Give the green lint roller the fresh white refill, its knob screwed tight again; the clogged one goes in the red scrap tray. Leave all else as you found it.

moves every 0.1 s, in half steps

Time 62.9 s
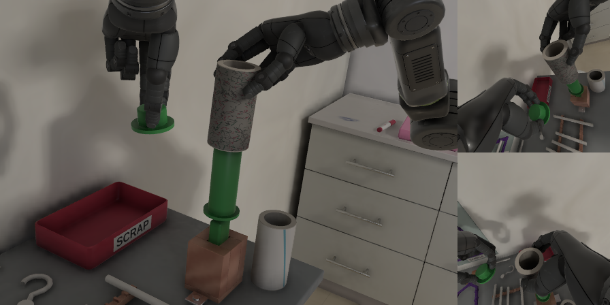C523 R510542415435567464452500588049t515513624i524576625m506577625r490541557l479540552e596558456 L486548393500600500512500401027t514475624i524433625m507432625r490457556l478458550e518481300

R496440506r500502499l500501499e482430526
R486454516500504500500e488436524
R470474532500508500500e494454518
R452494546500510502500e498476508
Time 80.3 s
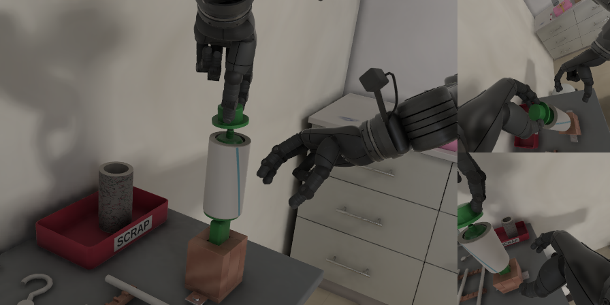C523 R531584424437572472460500592069t515504625i524588625m506589626r490541565l478539559e620557476 L509552415500600500487500401027t514474625i524433625m506432625r490457556l478458550e516480318

hold
hold
hold
hold
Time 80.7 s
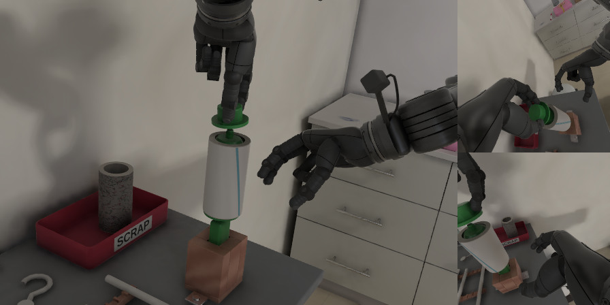C523 R531584424437572472460500592069t515504625i524588625m506589626r490540566l478539559e620557476 L509552415500600500487500401027t514474625i524433625m506432625r490457556l478458550e516480319

hold
R500496500 Lt502489497
hold
hold
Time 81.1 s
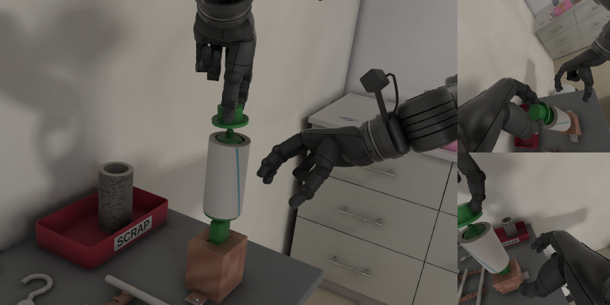C523 R530583425437572472460500592069t515504625i524588625m506589626r490540566l478539559e620557476 L509552415500600500487500401027t515474625i524433625m506432625r490457556l478458550e516480318

hold
L504500500500500504500
L506502498498500508500
L510504498496500514500
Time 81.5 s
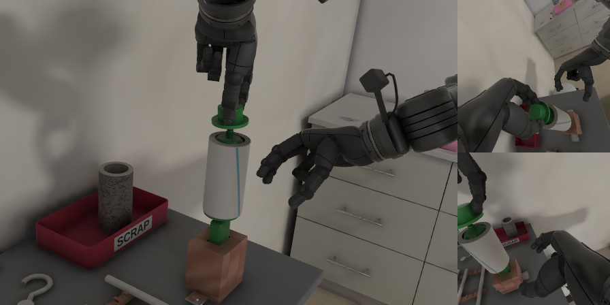C523 R530583425437572472460500592069t515504625i524588625m506589626r490540566l478539559e620557476 L509553415497600499487499401027t515474624i524433625m506432625r490457556l478458550e517478319

L510504498494500516500
L510504500496500514500
L506506500496500510500
L504508498498500506500
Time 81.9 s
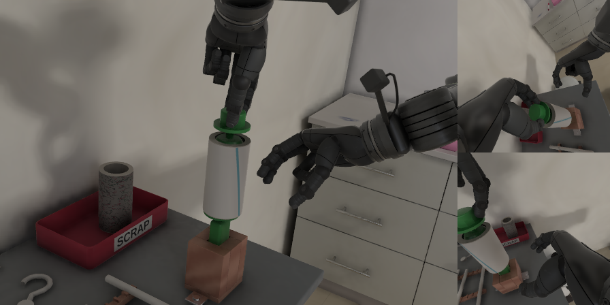C523 R530583425437572472460500592069t515504625i524588625m506589626r490540566l478539559e620557476 L510554414488599496487495401027t515474624i524433625m506432625r490457556l478458550e521473322

L502506498
L502504498
hold
hold
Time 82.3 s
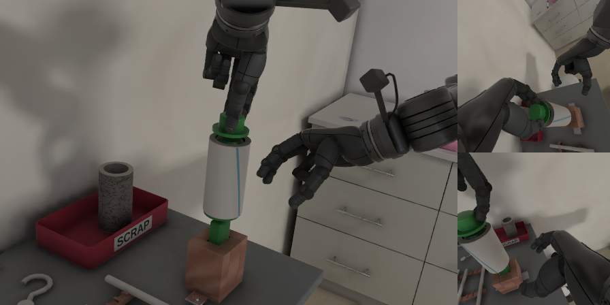C523 R530583425437572472460500592069t515504625i524588625m506589626r490540566l478539559e620557476 L510555414487599496487494401027t515474624i524433625m506432625r490457556l478458550e521473323

Lt500489498
hold
L502496500500506500500t500486496i499507498m500506498
L502496500500516500500t500485496
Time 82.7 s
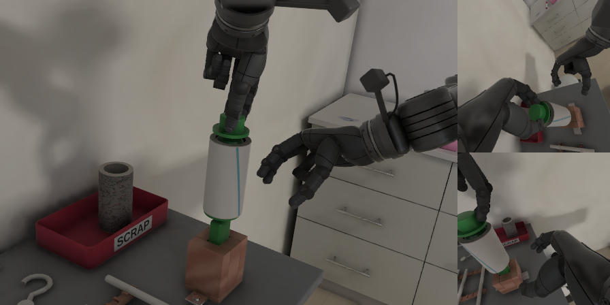C523 R530583425437572472460500592069t515504625i524588625m506589626r490540566l478539559e620557476 L510556414487599496484494401027t515474624i524433625m506432625r490457556l478458550e521473323

L502498498500536500500i499508498
L502496498500558500500t501484496i499509498m500507498
R500498498 L500498496500580500500t501484495
L500498498500598500500
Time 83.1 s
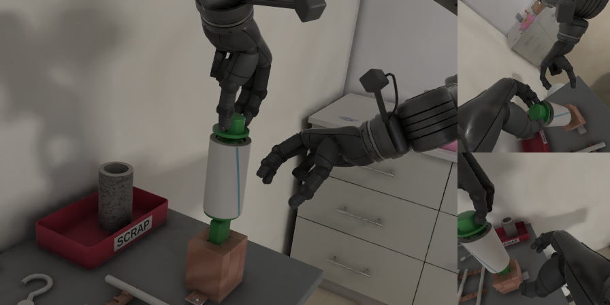C523 R530583424437572472460500592069t515504625i524588625m506589626r490540566l478539559e620557476 L510556414487599502444494417027t515474624i524433625m506432625r490457556l478458550e513486320

L500498498500608500500t501483495m500508497
L502498498500612500500t501481494i498510497m500509497
L502498498500612500500t501480494i498511497
L502498498500614500500
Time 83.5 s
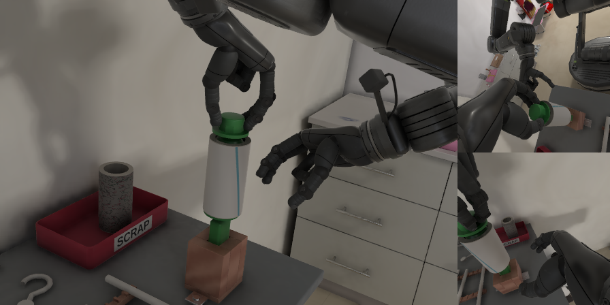C523 R530583425437572472460500592069t515504625i524588625m506589626r490540566l478539559e620557475 L509556414492599511402495479026t515473624i524433625m506432625r490457556l478458550e509500332

L502498500500614500500m500509497
L502498500498614502500
L502498500498612502500e539506598
L502498500498612502500
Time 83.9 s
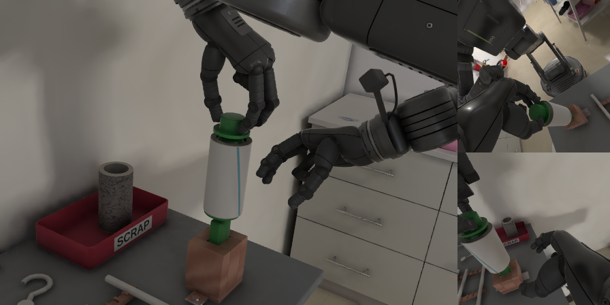C523 R530583425437572472460500592069t515504625i524588625m506589626r490540566l478539559e620557475 L510556414503599514416495554026t515474624i524433625m506432625r490457556l478458550e514504351

L500498500498612502500e551476580
L500498500500614504500e553452568
L500498500500614504500
L500498500500612504500e530464526
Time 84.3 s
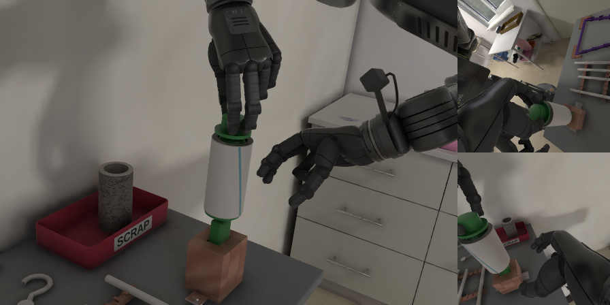C523 R530583425437572472460500592069t515504625i524588625m506589626r490540566l478539559e620557475 L510556414512599509477494597026t516474624i524433625m506432625r490457556l478458550e523498363

L498498500500614504500
L498498500500614504500
L500498502500614502500
L500498502500612502500e500460470
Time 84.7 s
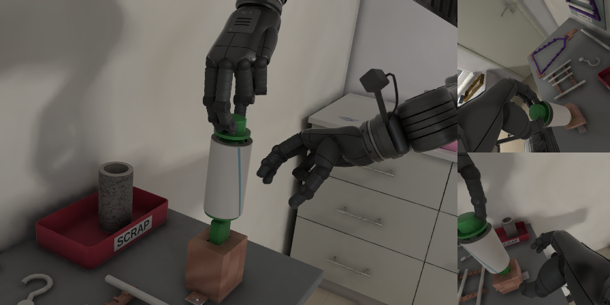C523 R530583425437572472460500592069t515504625i524588625m506589626r490540566l478539559e620556475 L510556415514599498552495585026t516474624i524433625m506432625r490457556l478458550e525491362

L500498500500612500500t499480494
L502498500500612500500t499483496i499509498m500508498
L502498500500612500500t499481495i499510498m500509497
L502498500502614500500t500480494i499510497e477478428
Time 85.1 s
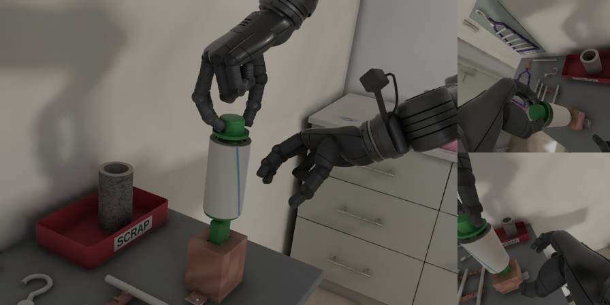C523 R530583425437572472460500592069t515504625i524588625m506589626r490540566l478539559e620557475 L509556415508599489597495524026t514474624i524433626m506432626r490457556l478458550e523484352

L502498498500612500500
L504498498500612500500i498510497
L504498498500610500500
L504498498500610498500e467520408
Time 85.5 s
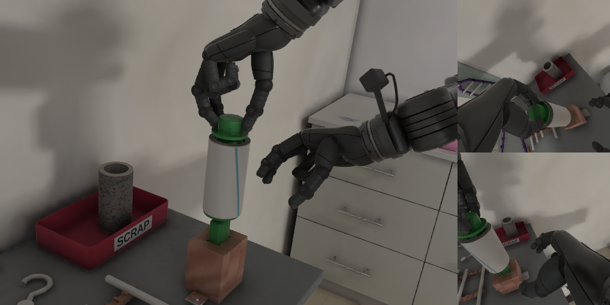C523 R530583425437572472460500592069t515504625i524588625m506589626r490540566l478539559e620557476 L510556415498599486586495449026t514474624i524433625m506432625r490457556l478458550e517483336

L502498496500602498500
L502498498502590500500
L500498498502562500500
L500498498500530500500
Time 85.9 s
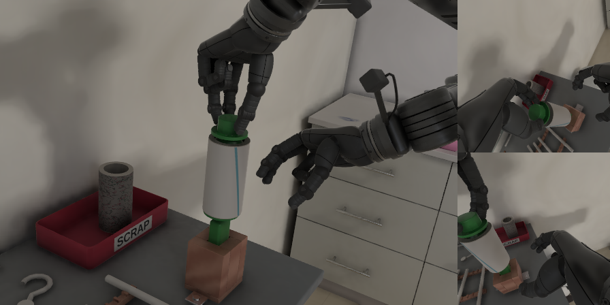C523 R530583424437572472460500592069t515504625i524588625m506589626r490540566l478539559e620557475 L509556414491599490547495412026t514474624i524433625m506432625r490457556l478458550e512489322

L500498500500508500500
Lt501483495i499509498m500508497
Lt501486496i499507498m500507497
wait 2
L500498498m500507498
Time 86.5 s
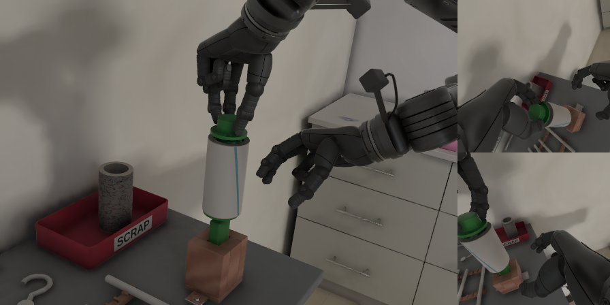C523 R530583425437572472460500592069t515504625i524588625m506589626r490540566l478539559e620557475 L509556415491599490546495411027t514474624i524433625m506432625r490457556l478458550e512489321

L500498496
hold
hold
hold
L502498498506500496500t501489498i499505499m500505499
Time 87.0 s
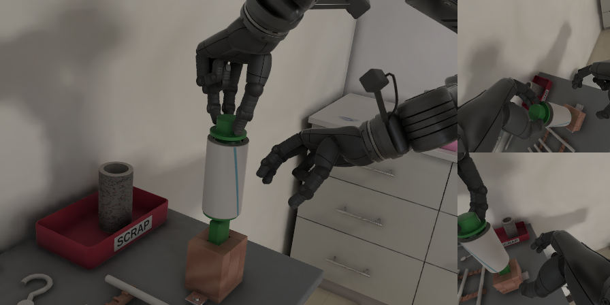C523 R530583424437572472460500592069t515504625i524588625m506589626r490540566l478539559e620557475 L509556414491599490546495411027t514474624i524433625m506432625r490457556l478458550e511489321

L500498498512496490500t500496500i500502500m500502500
L500498496516490488500t500501500i500499500m500499500
L500498496514482490500t500501500i500499500
R502498500 L502500498510458494500t500502500i500498500m500498500e504490508
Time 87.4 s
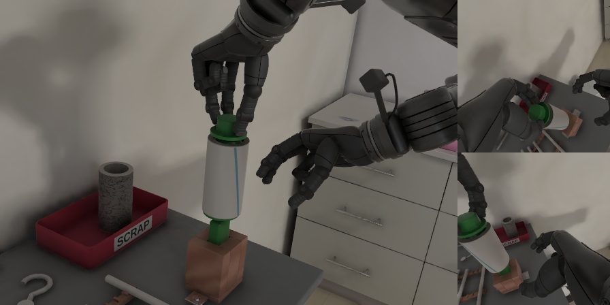C523 R530583424437572472460500592069t515504625i524588625m506589626r490540566l478539559e620557475 L509556414499600498551499414030t514476624i524432626m506430626r490457556l478458550e510492317

L502500500504430498500t500502500i500498500m500498500
L504498502500406500500t501505500i500495500m500495500r500501501l500501501
L502496502500392500500r500501502l500501503e527464596
L502496500500388502500t501503500r500502506l501502506
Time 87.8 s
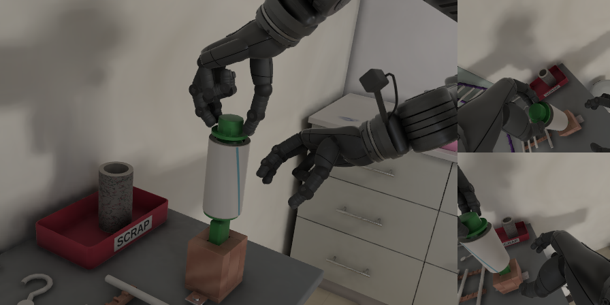C523 R530583425437572472460500592069t515504625i524588625m506589626r490540566l478539559e620557476 L509557414501600500590499457039t515480625i524427626m506426626r490458557l478459552e514486329

L502496500498386502500r500501504l500500504
L502498500498386500500r500502506l500500502
L502498500498388500500r500501505l500500502
L502498498500386500500
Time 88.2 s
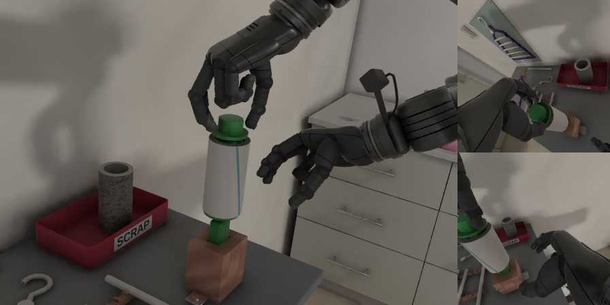C523 R530583425437572472460500592069t515504625i524588625m506589626r490540566l478539559e620557475 L509556414500600500594500533041t515481625i524426626m506425626r490460564l478460556e520485348

L502498498500388500500e529524580
L502498498500386500500r500500501l500500502
L502498498500386500500
L502498498500388500500
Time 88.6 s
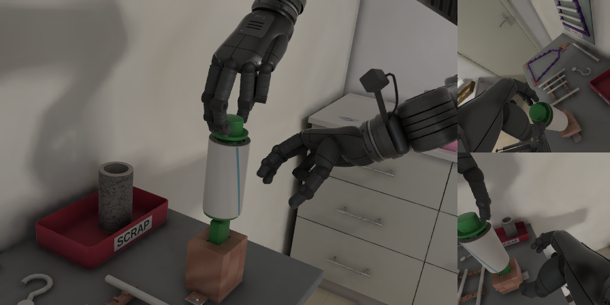C523 R530583425437572472460500592069t515504625i524588625m506589626r490540566l478539559e620557476 L509556414500600500543500590041t515481625i524426626m506425626r490460566l478460558e525491362

L500500498500388500500l501500501e520528544
L500500496500388500500e526510540
Re500500500 L500496498500388500500l501501501e522506530
L502496498500388500500
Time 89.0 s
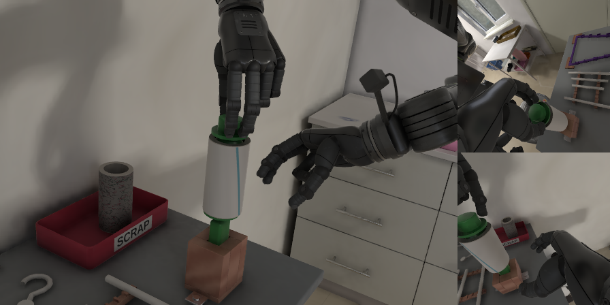C523 R530584425437572472460500592069t515504625i524588625m506589626r490540566l478539559e620557476 L509557414500600500466500594041t515481625i524426626m506425626r490460566l479460559e529495369

L500496498502388500500e468530476
L500500496502386500500e448530448
L500498494502390500500
L502498496500402498500
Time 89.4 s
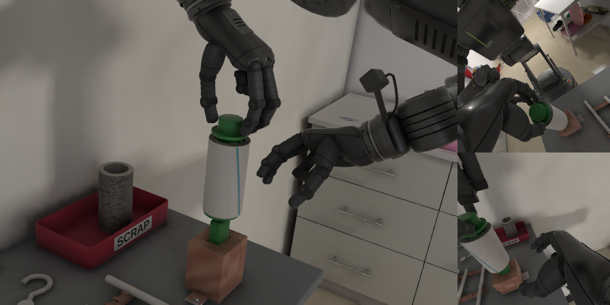C523 R530584425437572472460500592069t515504625i524588625m506589626r490540566l478539559e620557476 L509557414500600500410500544041t515481625i524426626m506425626r490460566l479461560e521499361

L502496498500422498500e467494434
L504498498502454500500
L504496498502482500500
L502496500
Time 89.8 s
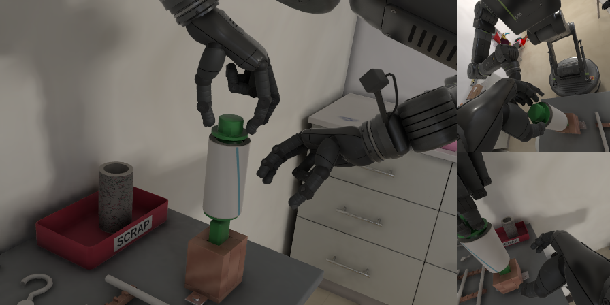C523 R530583425437572472460500592069t515504625i524588625m506589626r490540566l478539559e620557476 L509556414500600500400500508041t515481625i524426626m506425626r490460566l479461560e516498352

hold
L502500498500500500500
hold
hold
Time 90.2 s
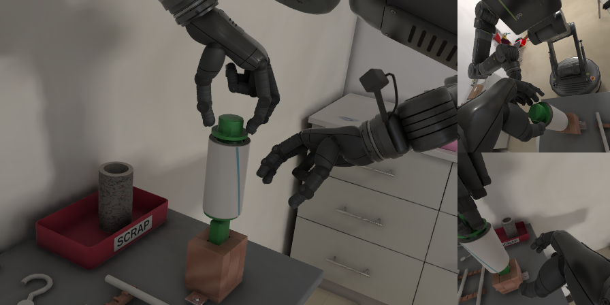C523 R530583425437572472460500592069t515504625i524588625m506589626r490540566l478539559e620557476 L509556414501600500400501508041t515481625i524426626m506425626r490460566l479461560e516498352

Lt500494500i500506500m500506500
hold
Li500506500m500506500
Lt500495500i500506500m500506500
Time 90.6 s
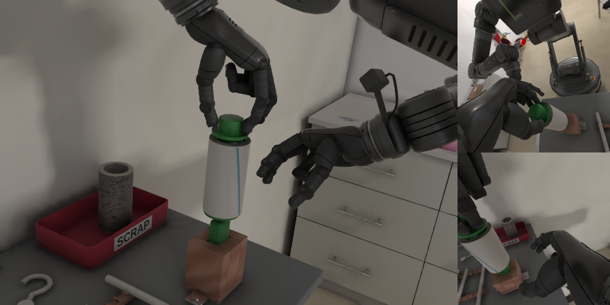C523 R530583425437572472460500592069t515504625i524588625m506589626r490540566l478539559e620557476 L509556414501600500400501508031t515476625i524432626m506431626r490460566l479461560e516498352

Lt500500499i499506500m500506500
Lt500495499i499503499m500502499
Lt501486497i499505498m500504497r500500498l500500498
Lt502478494i499507497m500507496r500500497
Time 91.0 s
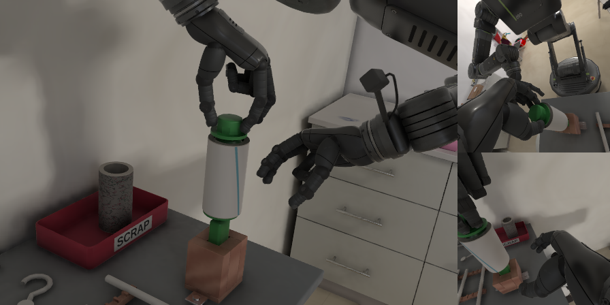C523 R530583425437572472460500592069t515504625i524588625m506589626r490540566l478539559e620557476 L509556414501600500400501508028t515476624i524434626m506433625r490460566l479461559e516498352

L502498500500512500500t502478494i499509497m500509496l501500497
L502498500500534500500i498510497m499510497r500500497
L502498500500564500500i498511497r500500497l501499497
L502498500500592502500r500500497
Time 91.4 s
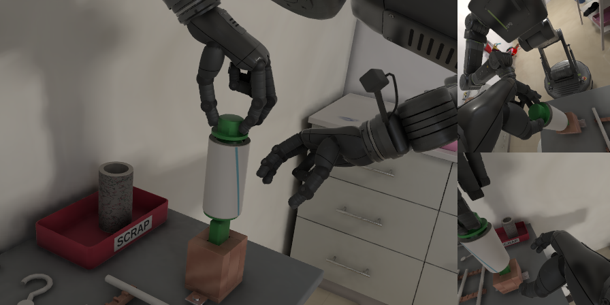C523 R530583425437572472460500592069t515504625i524588625m506589626r490540566l478539559e620557476 L509556414501600500405500530026t515474624i524433625m506433625r490460562l479461556e518500357

L504500500500608502500r500500497l500500498e553492574
Re502500500 L504498498500608500500r500500497l500500498e559472565
L502498498498604500500
L502500498498608500500t500480494r500499498l500499498e520484518
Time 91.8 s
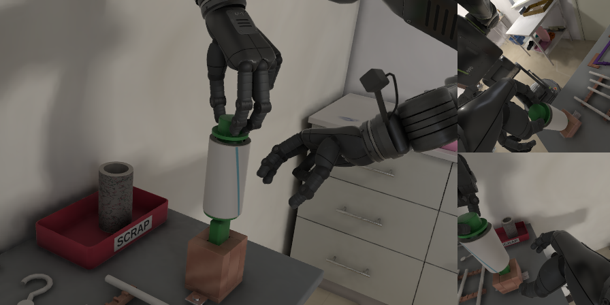C523 R530583425437572472460500592069t515504625i524588625m506589626r490540566l478539559e620557475 L509557414501600500448500585026t516475624i524434625m506433625r491460559l479460553e528496369

L502498498500616500500e498484490
L500498498500620500500
L500498498500620502500r499499499l500499499
L502498496500618502500
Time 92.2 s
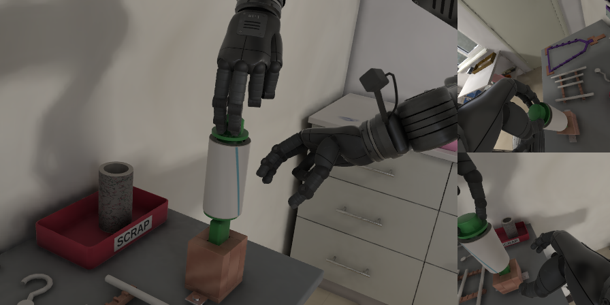C523 R530583425437572472460500592069t515504625i524588625m506589626r490540566l478539559e620557476 L509557414500600500526500596026t515474624i524434625m505433625r490459557l479459552e528490365

L502498498500618500500e494448450
L500498498500618500500r500499499
L500500496500620500500e469476422
L502500496500618500500e455498410
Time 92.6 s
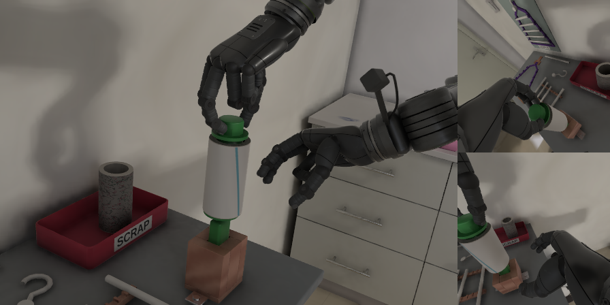C523 R530583425437572472460500592069t515504625i524588625m506589626r490540566l478539559e620557476 L509557415500600500589500547026t515474624i524434625m505433625r490458556l478459551e524482352

L502498498500618500500
L502498498500618500500
L502500498500618500500
L502500496500618500500
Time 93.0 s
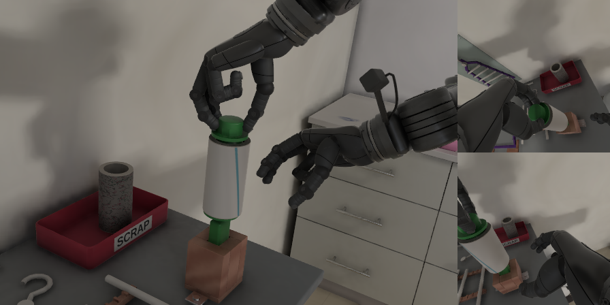C523 R530583425437572472460500592069t515504625i524588625m506589626r490540566l478539559e620557476 L509557415500600500594500466026t515474624i524434625m505433625r490458556l478459551e516484332

L500500496500614500500e473534402
L500498498500598500500t499481494r500499500
L500498498502576500500
L500498500502542498500
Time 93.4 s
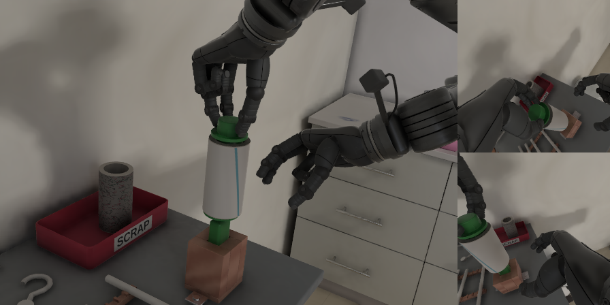C523 R530583425437572472460500592069t515504625i524588625m506589626r490540566l478539559e620557476 L509557414499600500551500414026t514474624i524434625m505433626r490457556l478459551e511490317

hold
L500498500500502500500
hold
Lt500481495i499509497
L500498498500498500500t500491498i500505499m500505498
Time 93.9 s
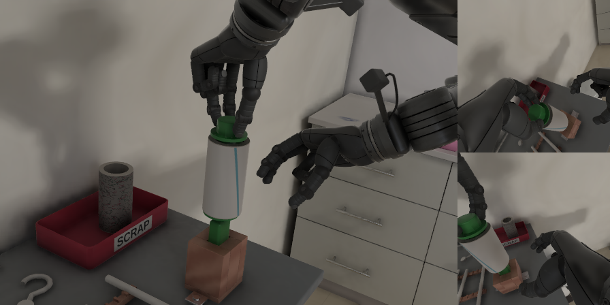C523 R530583425437572472460500592069t515504625i524588625m506589626r490540566l478539559e620557476 L509557414500600500545500411026t514474624i524434625m505433626r490457556l478459551e511491315

L500498498500496500500t500501500i499500500m500500501
L502498500500482500500i500499500m500499500
L502498500500462500500t500501500i500498500m500498500
L504500500500436500500t500501500i500498500m500498500
